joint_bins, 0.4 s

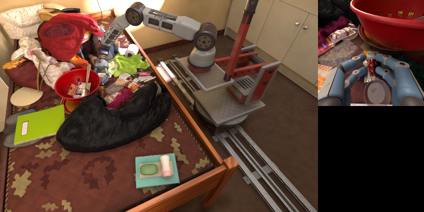R joints 39 73 65 56 71 -47, 945 -263 627, 36 72 -60, 90 -44 1, 19, tips 19 -18 146, 18 17 146, -18 18 147, -18 -18 146. Torso joints 266. Base. Camera 974 846 1504, -26 -62 -74, -92 40 -1

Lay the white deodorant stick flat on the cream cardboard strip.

127 121 137 124 121 125 38 128 128 128 128 128 128 128 128 128 128 128 128 128 128 128 128
